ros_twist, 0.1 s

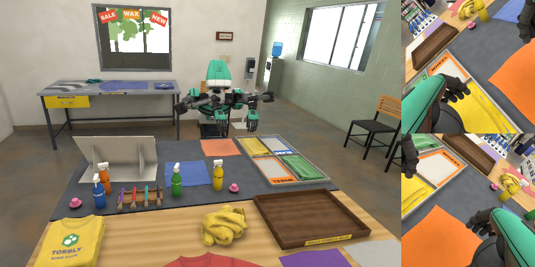R 635 -40 153, -1 7 -100, 99 17 0, 72, tips 15 4 125, 21 90 125, 4 90 125, -13 91 122, -28 92 108. L 631 152 152, -3 -7 -100, -99 13 2, 71, tips 15 -4 124, 21 -90 126, 4 -90 125, -13 -91 122, -28 -92 108. Base. Camera 2156 -389 806, -90 11 -41, 11 99 4

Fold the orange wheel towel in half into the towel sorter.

right_twist: {linear: {x: 0.000, y: 0.000, z: 0.000}, angular: {x: 0.00, y: 0.00, z: 0.00}}
right_gripper: {position: 0.072}
right_thumb: {thumb_x: 0.000, thumb_y: 0.000, thumb_z: 0.000}
right_index: {index_x: 0.000, index_y: 0.000, index_z: 0.000}
right_middle: {middle_x: 0.000, middle_y: 0.000, middle_z: 0.000}
right_ring: {ring_x: 0.000, ring_y: 0.000, ring_z: 0.000}
right_little: {little_x: 0.000, little_y: 0.000, little_z: 0.000}
left_twist: {linear: {x: 0.000, y: 0.000, z: 0.000}, angular: {x: 0.00, y: 0.00, z: 0.00}}
left_gripper: {position: 0.072}
left_thumb: {thumb_x: 0.000, thumb_y: 0.000, thumb_z: 0.000}
left_index: {index_x: 0.000, index_y: 0.000, index_z: 0.000}
left_middle: {middle_x: 0.000, middle_y: 0.000, middle_z: 0.000}
left_ring: {ring_x: 0.000, ring_y: 0.000, ring_z: 0.000}
left_little: {little_x: 0.000, little_y: 0.000, little_z: 0.000}
cmd_vel: {linear: {x: 0.040, y: -0.223}, angular: {z: 0.18}}
